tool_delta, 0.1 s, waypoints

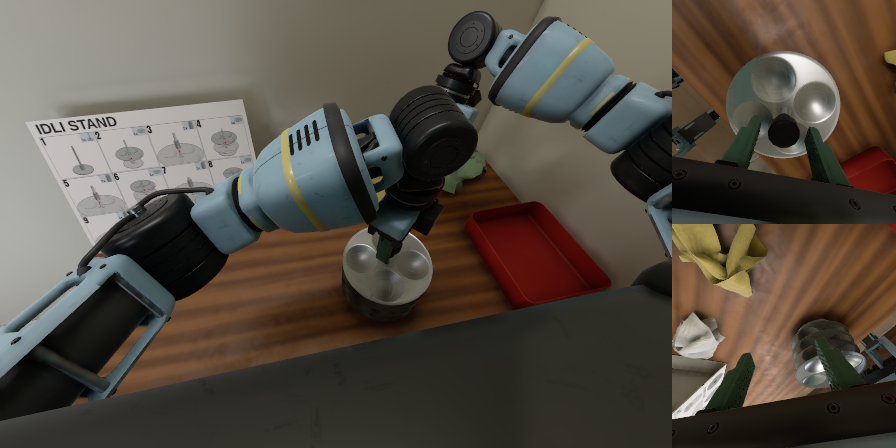R 170 358 430, -28 92 -29, 74 1 -67, 70. L 94 369 236, -1 100 1, 61 -1 79, 50. Base. Camera 562, 0 80 60, 100 0 0

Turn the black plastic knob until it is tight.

R500500500 L499500500500501408500 B500500500
